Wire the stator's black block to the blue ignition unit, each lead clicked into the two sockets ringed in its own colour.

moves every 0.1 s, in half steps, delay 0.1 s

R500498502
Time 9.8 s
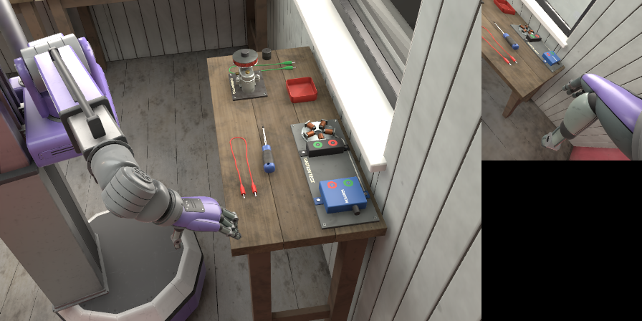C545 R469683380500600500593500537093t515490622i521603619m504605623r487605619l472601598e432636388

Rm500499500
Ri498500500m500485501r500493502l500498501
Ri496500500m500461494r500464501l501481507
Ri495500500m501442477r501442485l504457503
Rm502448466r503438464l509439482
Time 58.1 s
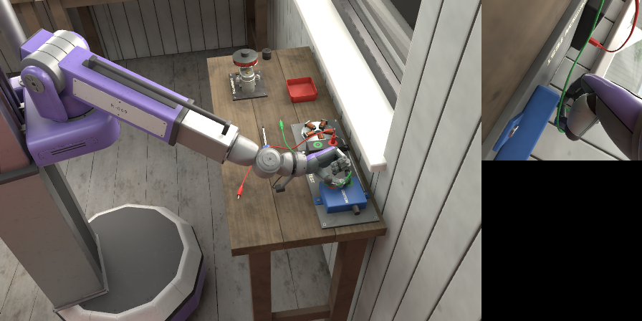C545 R557721446582524448554500584000t516538605i519556604m507532570r492528564l483531557e479696456

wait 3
R498502500
R498504500t504517488i504485487m500500503r500501502l500500502
Rt502505495i501498496m500502511r500500503l500500505
R498502500t502493498i499509500m500502509r499501509l500501509
R500498500t501491499i498511501m499503512
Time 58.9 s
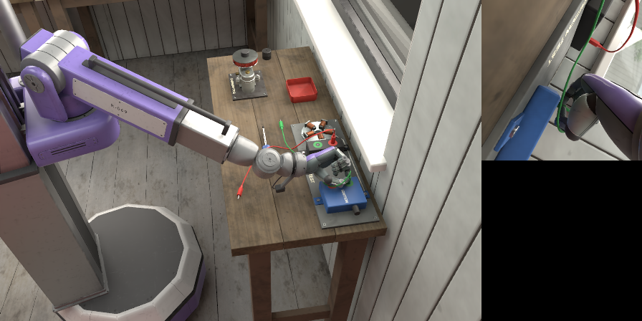C545 R556721446582524448554500584000t516537604i519558603m507533578r492529568l482531561e479696456

R498496502t502490500i498511502
R489494507t500494501i499505501m500502507r500501503
R477490513t501498501i500501501r500501503l500501502
R472470516m500501502r500501503l500501502
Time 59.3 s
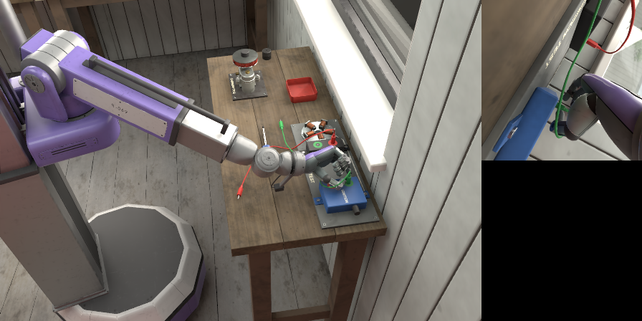C545 R554720447582524448554500584008t518528604i518567605m506536586r491530575l482532566e477695457

R474446517500504500500r500501503l500501505
R477430525506522501500
R480428537513542504500t499500500
R473440556522550511500
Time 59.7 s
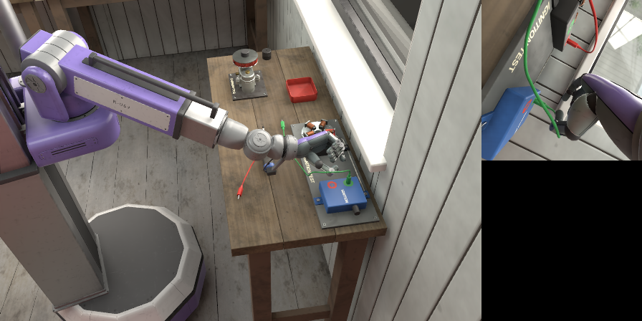C545 R550710451576526441562498579008t518529604i518567605m506536587r491531578l482532570e473688462

R465454573528548517500
R458466582535542524500
R453476589540536529500
R450492595542526533500
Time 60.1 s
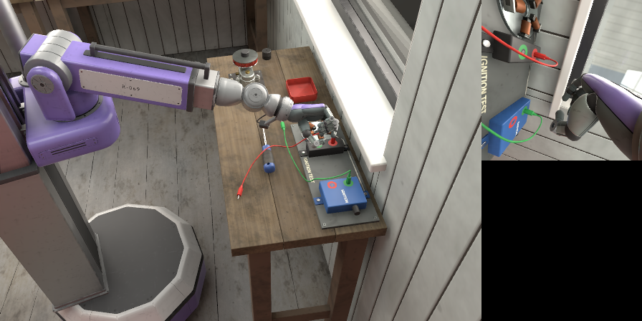C545 R541702468546553429586494551008t517529604i518567605m506536587r491531578l482532570e470669488

R449502593545520535500
R449512591549514536500
R449518589551508536500
R451530587553502536500
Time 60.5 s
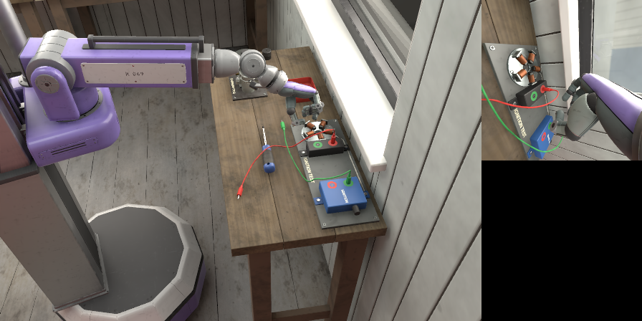C545 R529705488523582447591501541008t517529604i518567605m506536587r491531578l482532570e469659498

R452540585553500534500
R455554576554498529500
R458564568553500523500
R470566548544502517500
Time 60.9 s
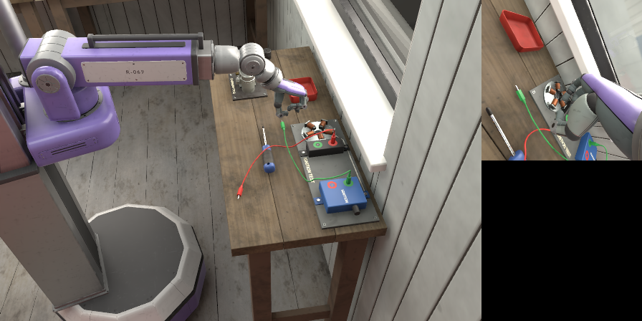C545 R519716506505598481590504543008t517529604i518567605m506536587r491531578l482532570e469662499

R479562529534504510500
R491550511523506505500
R496536502514506502500
R500518498508504499500
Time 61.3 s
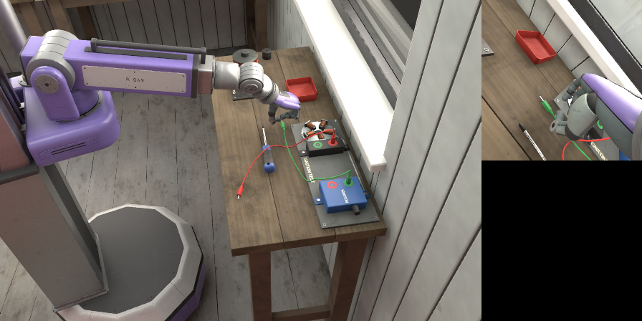C545 R517726511500600499591501541008t517529604i518567605m506536587r491531578l482532570e468671496

hold
hold
hold
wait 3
R499514508500494500500t500502500
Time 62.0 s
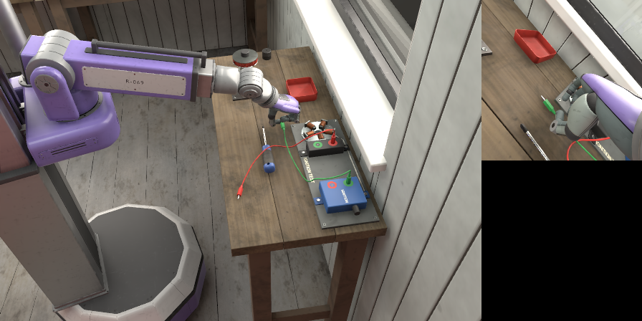C545 R517727511500600500592500540008t517529604i518567605m506536587r491531578l482532570e468672496

R498530516500490500500t501505498i501495498m500500499r500500498l501500499
R498536514t500501500i500498500m500501500r500500499l500500501
R499532506t500502499i500496499m500500499l501500500
R500524500t501508497i501491496m500499497r500499496l501499498
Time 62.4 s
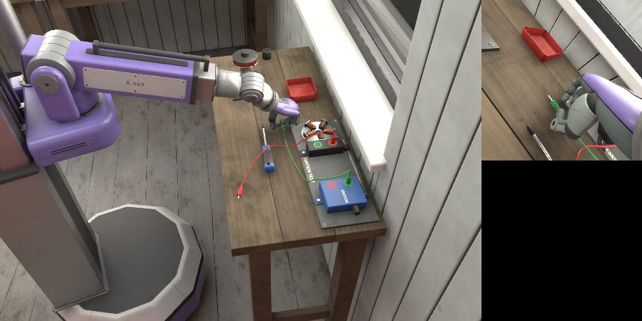C545 R516733513500600500590500544004t518532603i518564605m506537586r492531578l482532570e469676497

R500516498t500499500i500499500m500500501r499500500l500500501
Rt500498501i500502501m500500501r500500501
Ri499505502l500501502
hold
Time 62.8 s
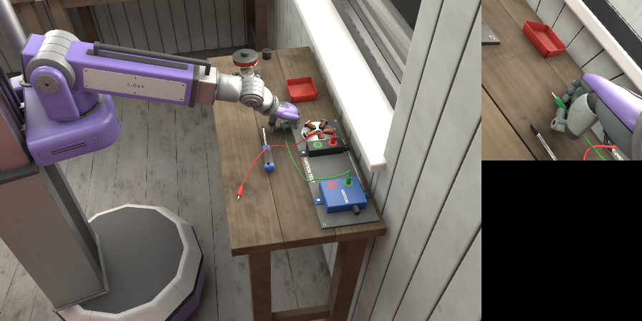C545 R516736513500600500590500544003t518532604i518563604m506536587r491531579l482532571e469679497

Rr500500499
hold
Ri500502501
hold
Ri499502501
hold
Rt500503500i500497500
Rt500505500i501496499
Ri501495499
Ri501495499
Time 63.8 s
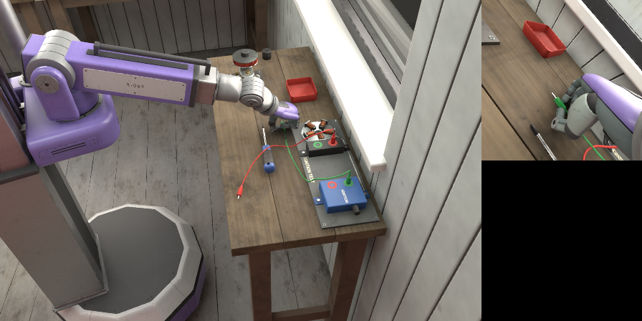C545 R516736513500600500590500544000t518535604i519560604m506536586r491531578l482532570e469679497

Rt500499500i500499500
Rt500502498i500497498m500499499r500500498l501500499
R498496500m500499497r500499497l501500498
R498490500t501504498i501496498r500499496
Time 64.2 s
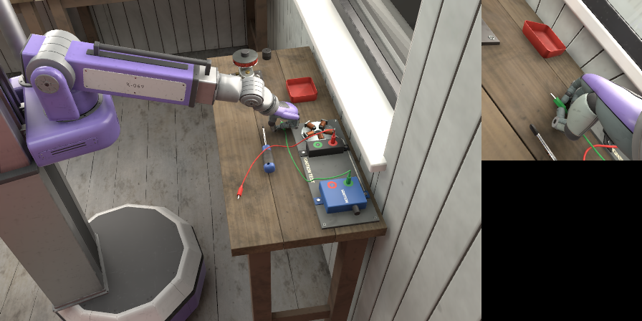C545 R516735513500600500590500544000t517536603i519558603m506536585r491531577l482532569e469679497

R500484498t501504499i501496499m500499497l501499498
R500482498t501504498i501496498m500499498r500499497
R500478498t500506498i500495498m500499498r500499497l501500498
R498474500t500507497m500499498
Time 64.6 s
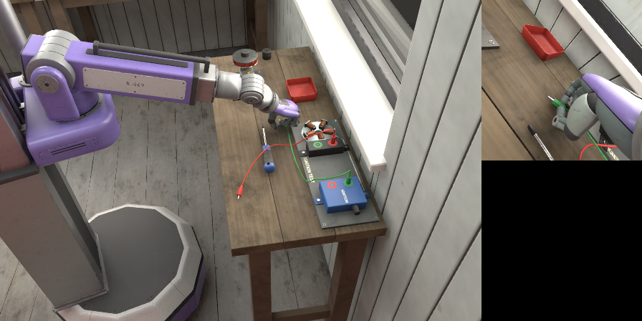C545 R516732513500600500590500544000t518537604i519556603m506534582r492530574l482531567e469676497

R500470500t500507496i501494497m500500498r500500497
R500470500t501509495i501494497m500500498l501500499
R500476498i501493496m500500498r500500497
R500486498t501510494i501492496l501500499
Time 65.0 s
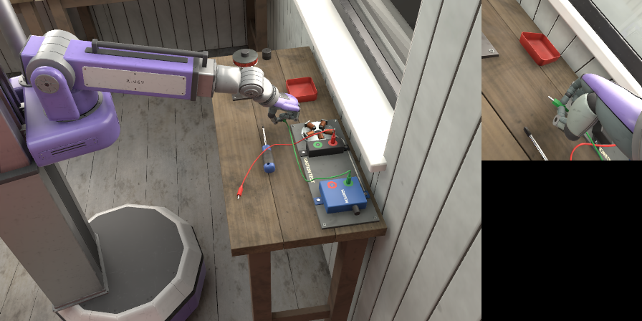C545 R516726513500600500590500544000t518537604i519556603m507534580r492530572l483531565e468672497

Rt501511493i502492495m500499498
hold
Rt501512492i502491494r500500497l501500499
hold
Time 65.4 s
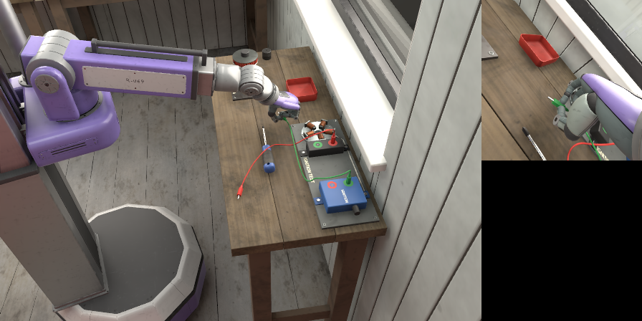C545 R516726513500600500590500544000t518538604i521556603m507533578r492530571l483531564e468671497

R498498500t502513491i500490494m500500499
hold
Rt502515490i501489493m500500498r499500498l501500499
hold
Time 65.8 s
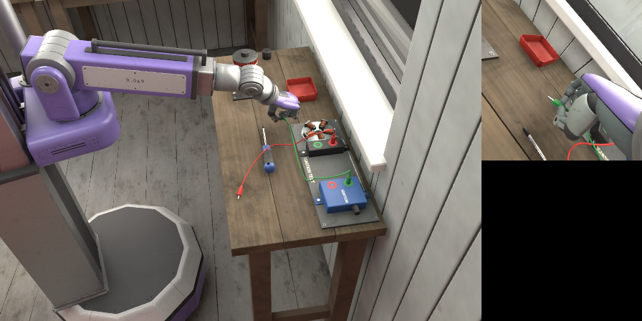C545 R516726513500600500590500544000t518538604i520556603m507533577r492530570l483531562e468671497

Rt502516489i502488492m500500498r500500497
hold
Rt503517487i503487491m500500498r500500497l501500499
hold
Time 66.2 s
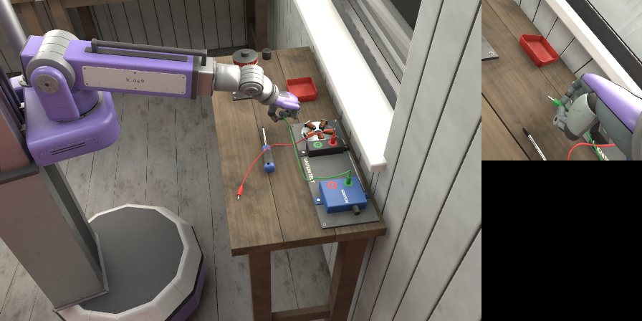C545 R516726513500600500590500544000t518538604i519556603m507533575r492530568l483531561e468671497

Rt502518487i503486491r499500497
Rt502519486i503486490m500499499
hold
Rt502520484i503485489m500499498r500500497l501500499
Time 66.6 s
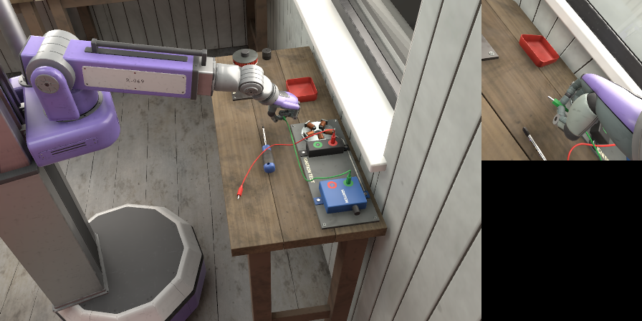C545 R516726513500600500590500544000t518538604i520556603m507533574r492529567l483531560e468671497

hold
Rt503521483i504484488
hold
Rt503522482i504483487m500500499l501500500
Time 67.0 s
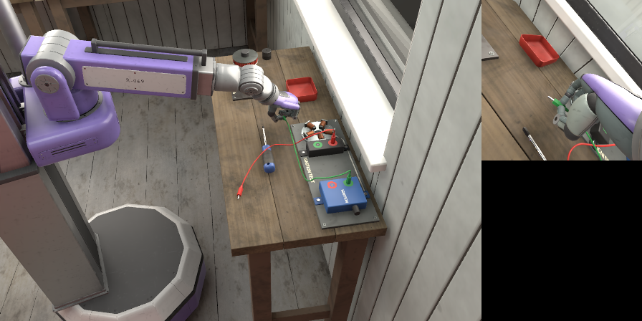C545 R516726513500600500590500544000t518538604i519556603m507532572r492529565l483531558e468671497

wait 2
Rt503522481i504482487m500500498r500500498l501500499
hold
R500480500496500499500
R504456498492500497500
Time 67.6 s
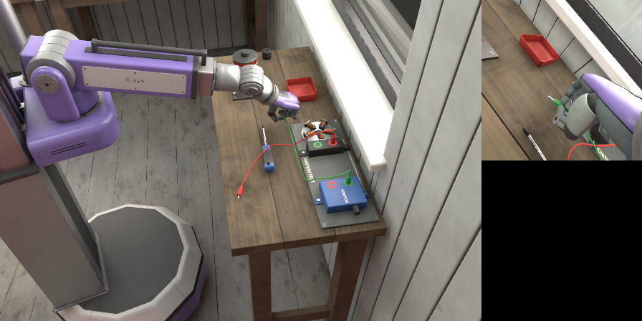C545 R516726513500600500590500544000t519538605i519555603m507532570r493529564l483531557e468670497

R515428494483502492500
R527412491472506485500
R542414483459508481500
R553424471451510478500
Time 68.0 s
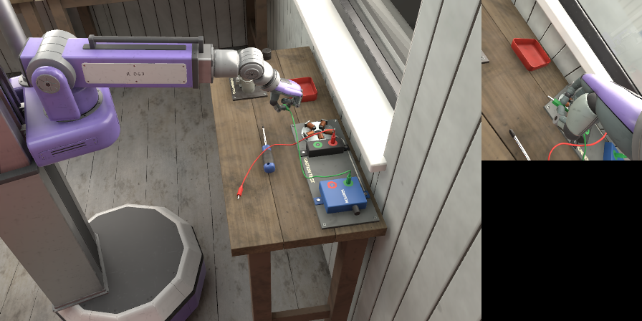C545 R521711511507599485591500541000t519538605i519555604m507532570r493529564l483531557e469658503

R554446465447510477500
R550464461445510477500
R543482456445510479500
R536494453443510479500
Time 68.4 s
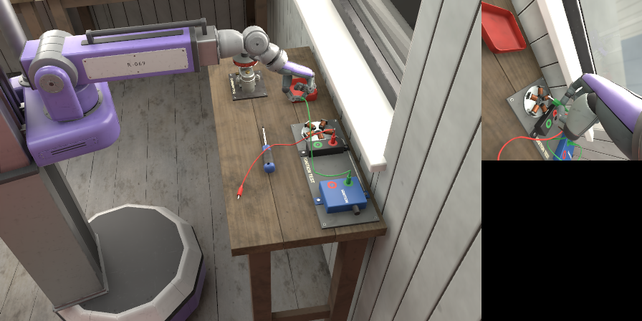C545 R531700503518584450594500535000t519538605i519555604m507532570r493529564l483531557e473656512

R528508450443512479500
R520518449443512481500
R512532448443510483500
R506544449446508485500
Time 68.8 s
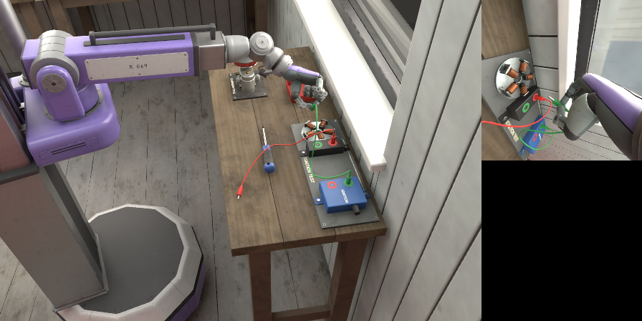C545 R537701491522556420596500527000t519538605i519555604m507532570r493529564l483531557e475669517

R505550457454508488500
R506552465465506492500
R507546477477504495500
R506534485487502496500t502522480i504483487r499500499
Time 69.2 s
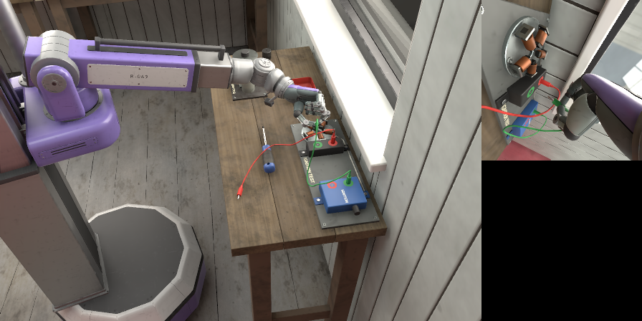C545 R538710483521529407597500522000t519538605i519555604m507532570r493529564l483531557e478686517

R503518494494502499500
hold
hold
hold
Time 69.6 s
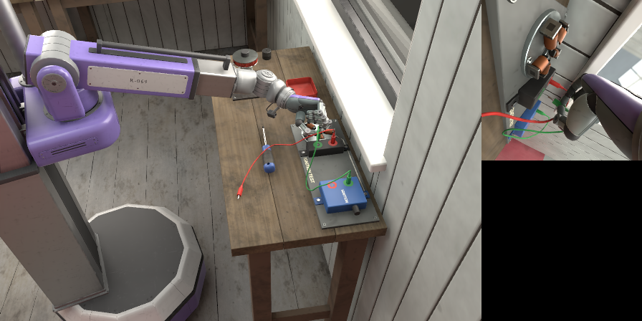C545 R539713482521525405598500521000t519539605i519556604m507532570r492529564l483531557e478689517

hold
R500500498
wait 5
R498506498
R496512499
R496512499
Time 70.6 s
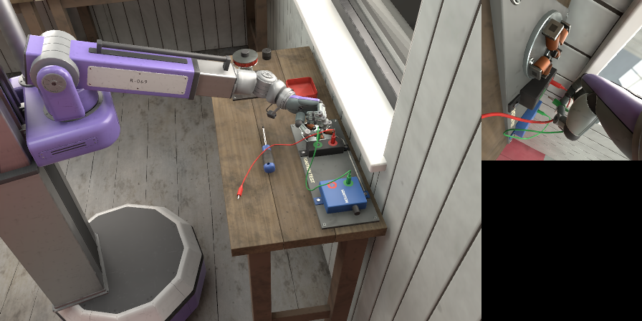C545 R539715482521525405598500521000t519539605i519556604m507532570r492529564l483531557e478691517

R498508498t502522483i505480483
R500506500
R500506500
R500506500
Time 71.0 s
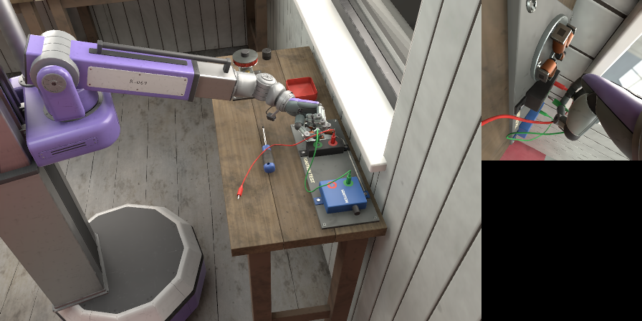C545 R539717482521525405598500521000t518539605i519555604m507532570r492529564l483531557e478692517

R500506500
R502506502
R503506506
hold
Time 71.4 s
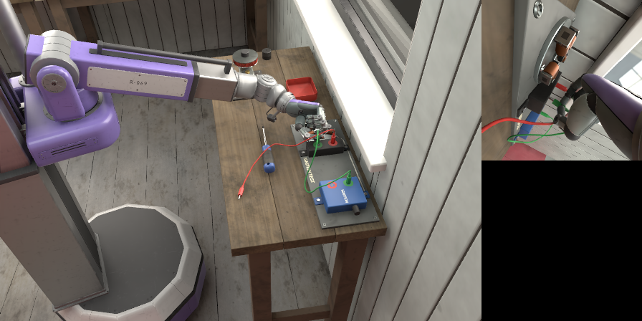C545 R539718482521525405598500521000t518538605i519555604m507532570r492529564l483531557e479693517

hold
hold
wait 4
R500506500
R500512500
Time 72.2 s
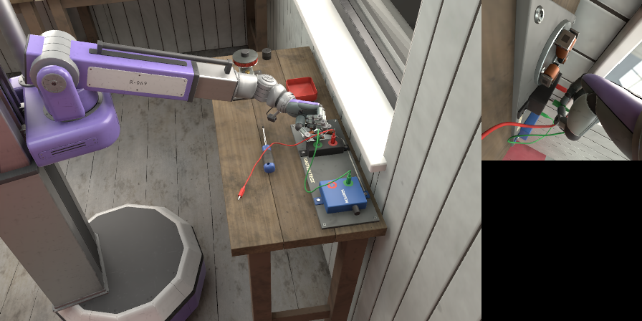C545 R539718482521524405598500521000t516538605i519556604m507532570r492529564l483531557e479694518

R500516500
R500514500
R500516500
R500516500
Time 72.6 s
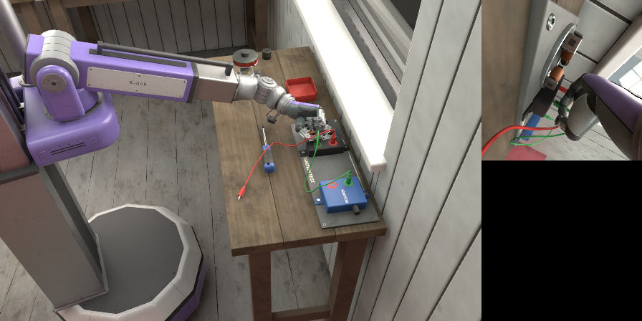C545 R539720483521524405598500521000t514539605i519556604m507532570r492529564l483531557e479696518

R500514500
hold
R500502498
R500498498
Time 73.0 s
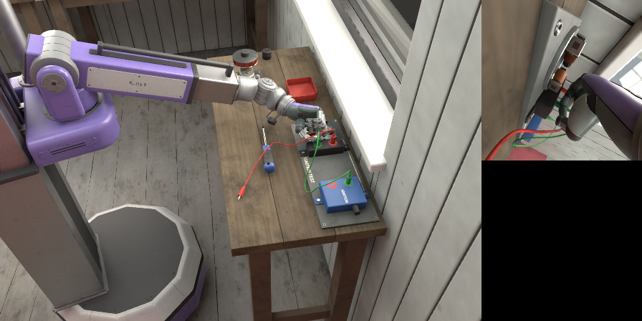C545 R539721483521525405598500521000t514539605i519556604m507532570r492529564l483531557e479696518

R500494498
R500492498
R500492500
hold
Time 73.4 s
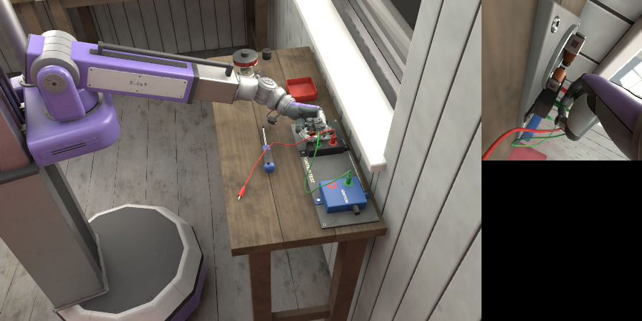C545 R539721482521525405598500521000t516538605i519555604m507532570r492529564l483531557e479695518

R498498500
R498502500
hold
hold
hold
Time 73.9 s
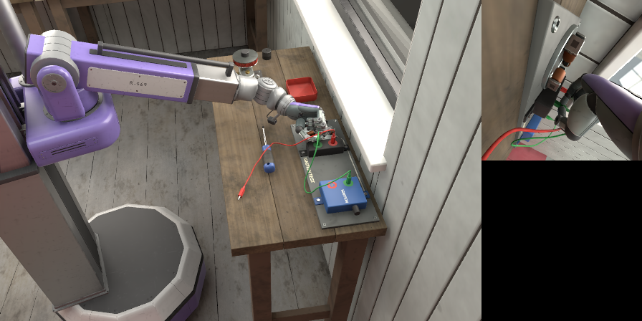C545 R539721482521525405598500521000t516538605i519555604m507532570r492529564l483531557e479696518

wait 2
R500502500t502513492i502489492l501500500
R500504500t501500500i500499500r500500499l500500501
Rt500499500i500501500r500500501l500500501
R498500498r500500501l501500500
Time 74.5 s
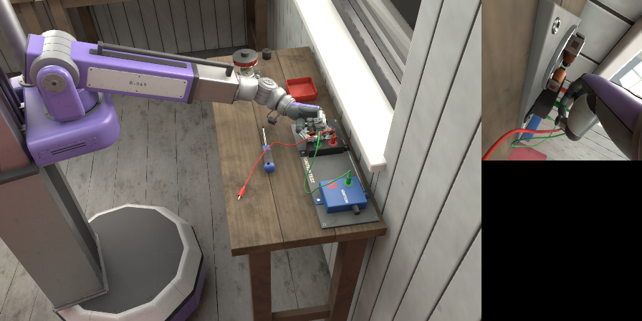C545 R539721483521525405598500521000t515538605i520556604m507532570r492529564l482531557e479696518

Rt501499500i500501500r499500500l501500500
R498496498t501498500i500501500r500500499
R497494510t500494500i499505501m500500501r499500500l500500501
R495490521t501492500i498510501m500501508r500500503l500500502
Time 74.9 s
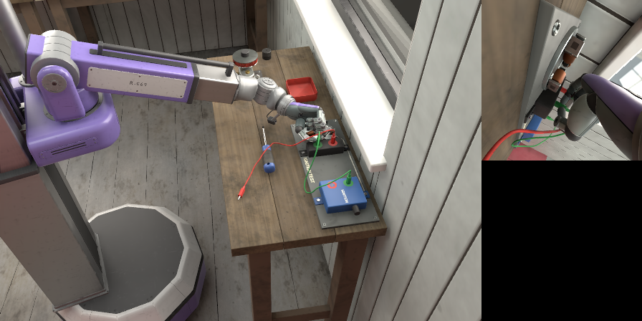C545 R539721483521525405598500521000t516535605i519558605m507532570r492529564l483531557e479696519

R491474527t501493499i498510501m500501511r499501510l500501509
R491454527502502500500t501497499i499505500m500502511l500500506
R494442515510516501500m499503509r500501506l500501509
R494440501520534501500r500501503l500501506
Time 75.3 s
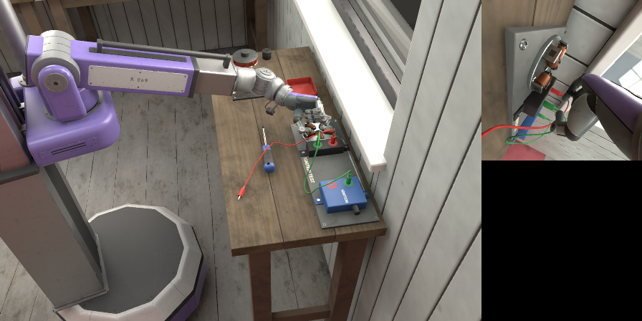C545 R538713488517527405598500517007t517529604i518567605m507534582r491530574l482531565e479688523

R491448491529544502500r500501503l500501506
R484454486533546502500m500501502r500501503l500501502
R479460480534548498500m500501502l500501502
R477464477533550494500
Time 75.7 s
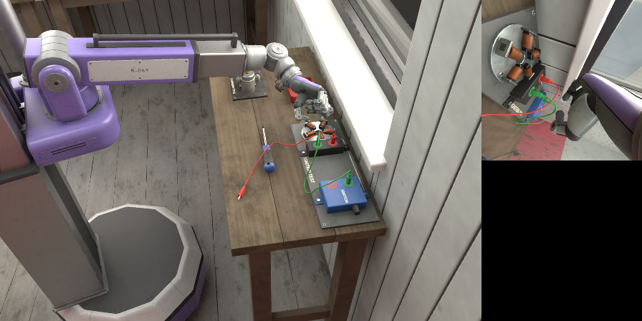C545 R534705486487548413599500486008t517529604i518567605m506536586r492531578l482532569e488673525

R475470475533550492500
R472474473531548490500
R470478472530548486500
R468480470528550484500
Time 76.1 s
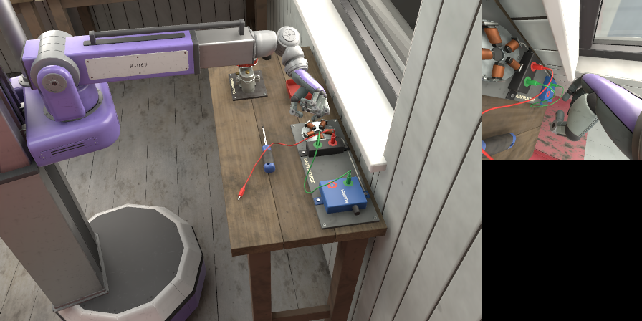C545 R527700482465568435588500453008t517529604i518567605m506536586r492531578l482532570e494661520

R466482470526552483500
R464486470524550481500
R464488468522550479500
R461492467519552477500
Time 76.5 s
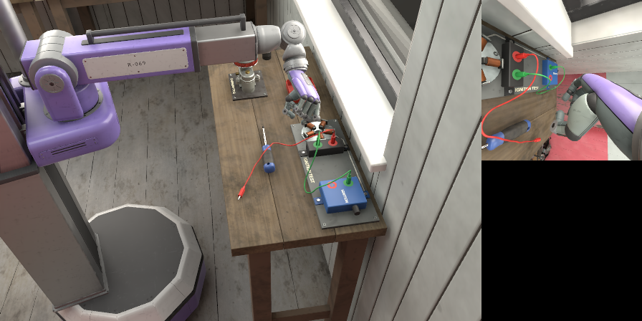C545 R520698477457583463566500425008t517529604i518567605m506536586r492531578l482532570e496654511

R460496469515552476500
R458498469513552476500
R458500469511552476500
R458504469509552477500
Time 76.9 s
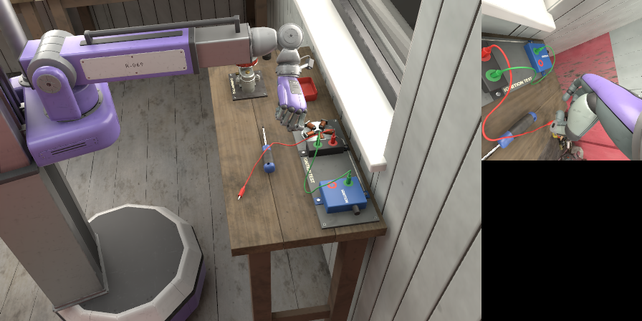C545 R513698472462591484538500407008t517529604i518567605m506536586r492531578l482532570e493651504

R456508469505554477500
R456510469503554477500
R454514470501554478500
R454518472499556478500
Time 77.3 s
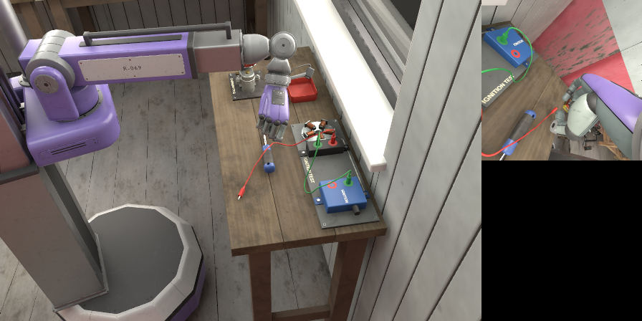C545 R503701466478598501496500400008t517529604i518567605m506536586r492531578l482532570e487651493

R454522472495556480500
R456524473494554483500
R456528473494556483500
R459532475492556485500
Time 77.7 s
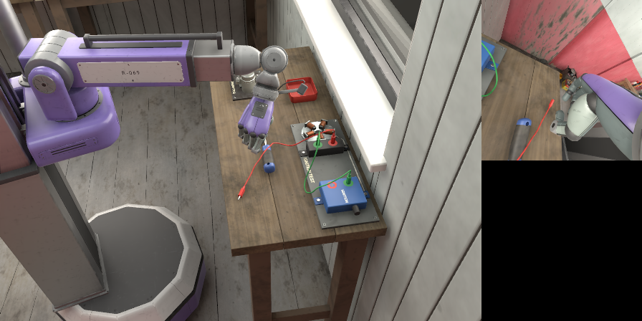C545 R496705461491600504462500407008t517529604i518567605m506536586r492531578l482532570e483654489

R459538475490558487500
R461544477491558489500
R463548479491558489500
R467552480489556491500
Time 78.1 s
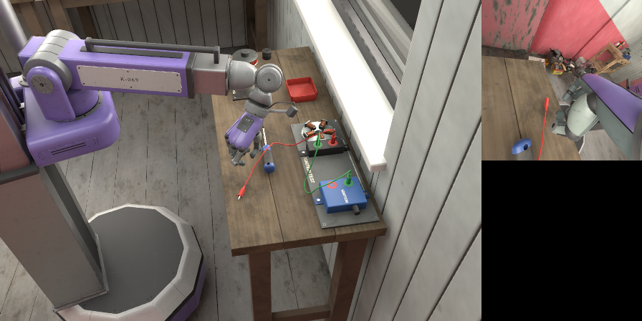C545 R487715456502600498425500434008t517529604i518567605m506536586r492531578l482532570e479662481

R474552485489550493500
R481550490489544493500
R487540496491532495500
R494528497494522497500
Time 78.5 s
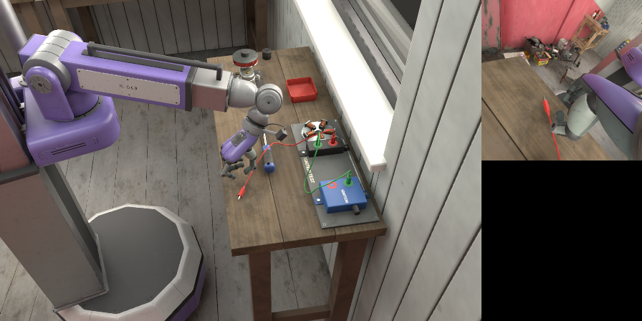C545 R483725454505599489408500460008t517529604i518567605m506536586r492531578l482532570e480671477

R498514498
R500504500
R500500500500500500500
hold
hold
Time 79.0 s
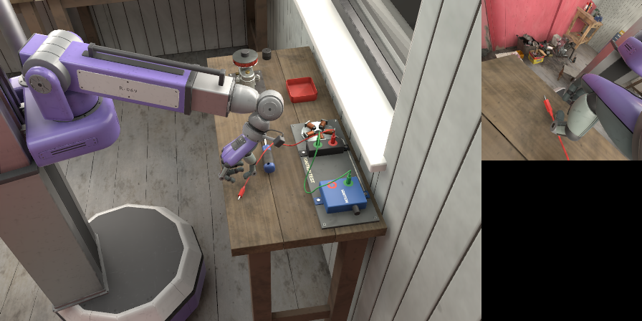C545 R483727453505599487406500465008t517529604i518567605m506536586r492531578l482532570e480673477

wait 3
R504512485
R507526473
R505532477
R503532490
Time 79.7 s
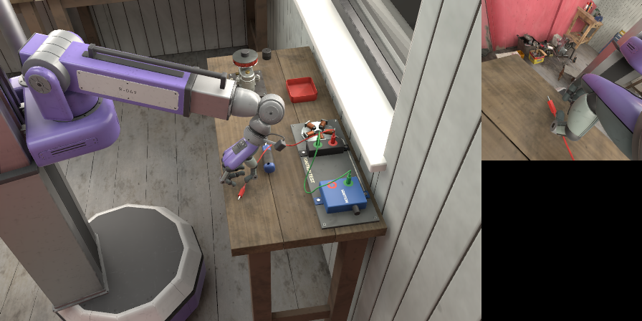C545 R483731450505599487406500465008t517529604i518567605m506536586r492531578l482532570e482677473

R500526498
R500518500
hold
R500502500
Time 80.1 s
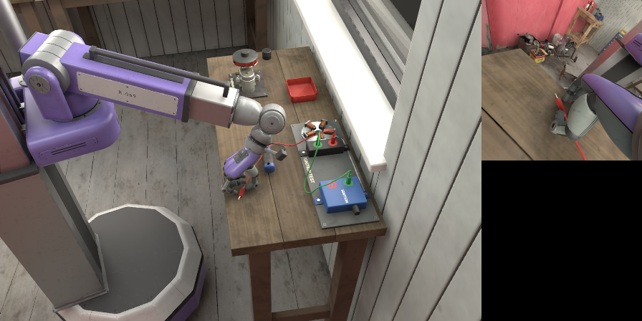C545 R484736449505599487406500465008t517529604i518567605m506536586r492531578l482532570e482680473

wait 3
Rt500503500i500496499
Rt501505500i501495499
Ri501495499
Ri501495499
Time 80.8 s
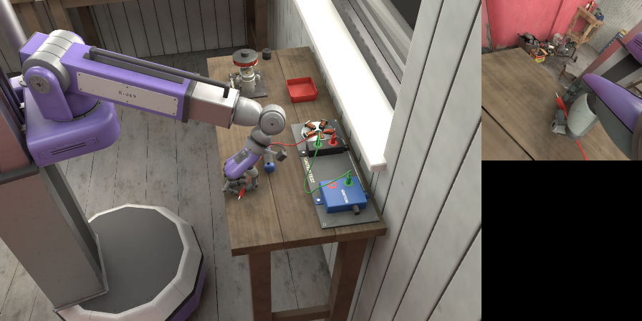C545 R484736449505599487406500465003t517532604i518564605m506536586r492531578l482532570e482680473

Rt500498500i500498500
Rt500501498i500497498m500500499r500500499l501500500
R498494498m500499497r500499497l501500499
R500488500t500504498i501496498l501499498
